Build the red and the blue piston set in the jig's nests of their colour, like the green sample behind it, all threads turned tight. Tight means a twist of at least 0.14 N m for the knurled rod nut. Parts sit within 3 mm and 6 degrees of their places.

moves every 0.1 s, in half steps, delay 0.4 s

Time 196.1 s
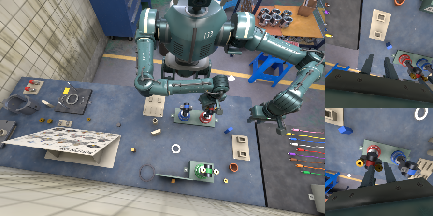C566 R554677327500600500409500459028e480632335 L604668305500600500401500512032e657627357

R500498498500382500500
R500498500500384500500
R500500502500384500500
R500500500500384500500e498492500
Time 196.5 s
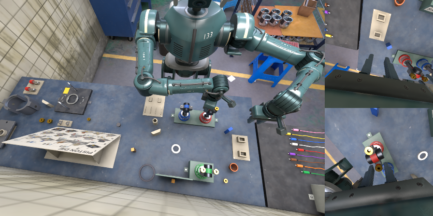C566 R554677328501600500470500405028e480630335 L604669305500600500401500512032e657628357

R500500500500382500500
R500502500500382500500
R500502500500384500500
R500500498500384500500
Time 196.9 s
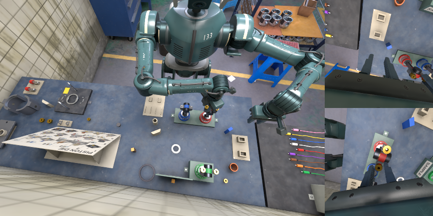C566 R554677328501600500551500414028e480630335 L604668305500600500401500512032e657629357

R500500500500384500500
R500500500500384500500
R500500500500382500500e500494500
R500500500500382500500
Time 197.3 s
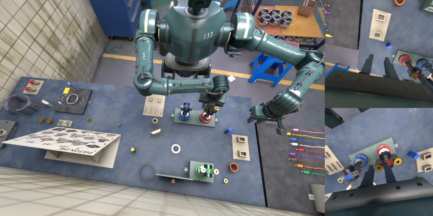C566 R554677327500600500600500492028e480629335 L604668305500600500401500512032e657628357

R500500500500392500487
R500500500500430500500
hold
hold
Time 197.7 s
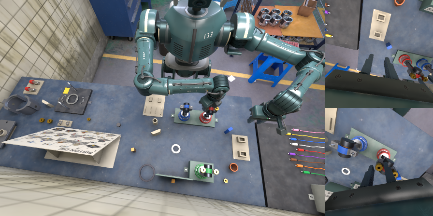C566 R554677327500600500579500561028e480629335 L604668305500600500401500512032e657627357

R500500500500508500500
R500500500500548500494
R500500500500590498500e500500500
R500500500500612498500 Le500506500
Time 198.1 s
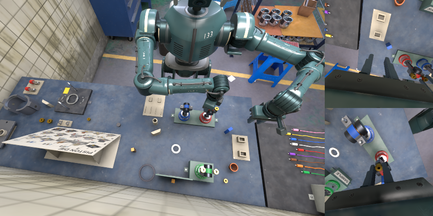C566 R554677327500600500547500588020e480629335 L604668305500600500401500512032e657627357

R500500500500616500500e502500500
R500500500500616500500
R500500500500616500500
R500500500500618500500e502500500
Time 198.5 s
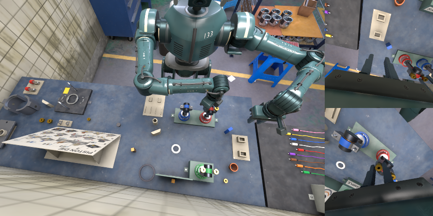C566 R554677327500600500580500560020e480629335 L604668305500600500401500512032e657627357

R500500500500618500500
R500500500500616500500
R500500500500616500500e502500500
R500500500500618500500
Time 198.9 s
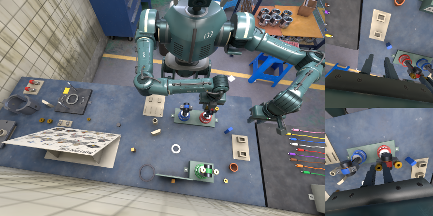C566 R554677327500600500598500481020e480630335 L604668305500600500401500512032e657628357

R502500500500618500500
R502500500500616500500
R500500500500616500500e500502500
R500500500498618500500
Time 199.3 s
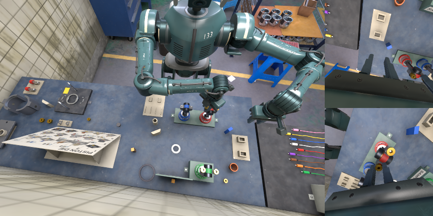C566 R554677327500600500550500414020e480630335 L604668305500600500401500512032e657628357

R500500500498618500500
R500500500500616500500e498502500
R500500498500616500500
R500500498500618500500
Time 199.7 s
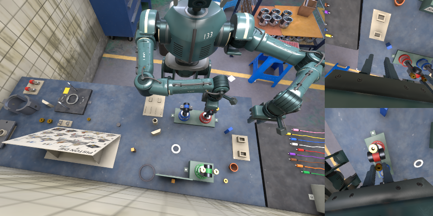C566 R554677328500600500469500405020e481630335 L604668305500600500401500512032e657628357

R500500500500618500500
R500500500498616500500e498502500
R500500500498616500500
R500500500500618500500
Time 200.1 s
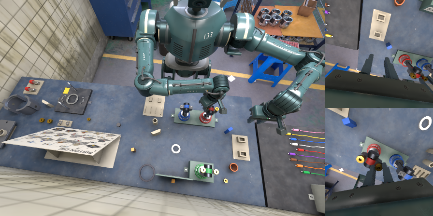C566 R554677327500600501404500471020e481631335 L604668305500600500401500512032e657628357

R500500500500618498500
R500500500500616498500e498504500
R500500500500608500500
R500500500500570500500
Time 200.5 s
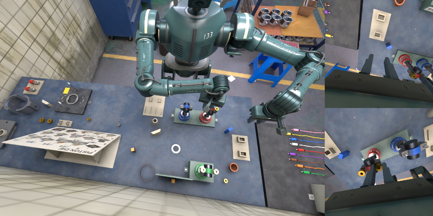C566 R554677327500600500409500542020e481632335 L604668305500600500401500512032e657628357

R500500500498528500500
hold
R500500498500500500500
hold
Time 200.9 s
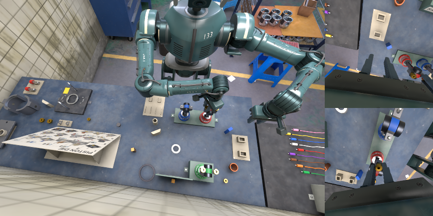C566 R554677328500600501469500595020e481634335 L604668305500600500401500512032e657628357

hold
R500500500500500500510
R500500500500500500508
hold
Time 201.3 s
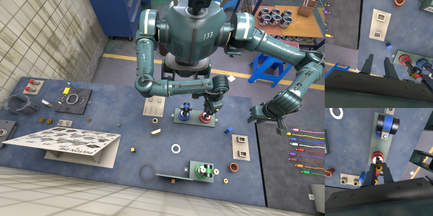C566 R554677327500600500471500596020e481634335 L604668305500600500401500512032e657628357

hold
R500500500498494500500
R500500500498458500500
R500500500500414500500
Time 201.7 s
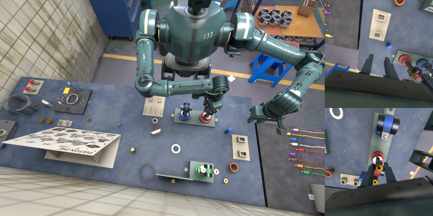C566 R554677327500600501472499596028e481634335 L604668305500600500401500512032e657628357

R500500500500390500500
R500500500500384500500e498486498
R500500500500382500500
R500500500500384500500
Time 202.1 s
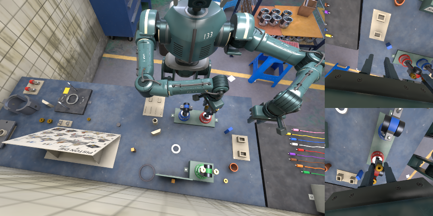C566 R554677327500600500453500588028e481634335 L604668305500600500401500512032e657628357

R500500500500384500500
R500500500500384500500
R500500500500382502500
R500500500500382502500
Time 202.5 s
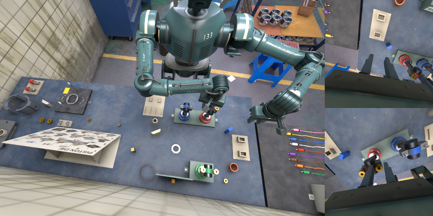C566 R554677327501600500403501524028e480632335 L604668305500600500401500512032e657629357

R500500500500384500500e502492500
R500500500500384500500
R500500500500384500500
R500502500500382500500
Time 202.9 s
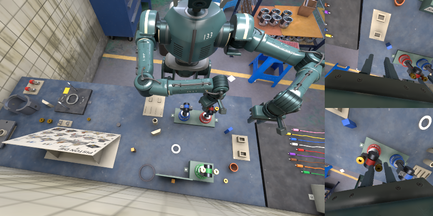C566 R554677327500600500418500443028e480631335 L604668305500600500401500512032e657629357

R500500500500382500500
R500500500500384500500
R500500500500384500500
R500500500500384500500e502492500
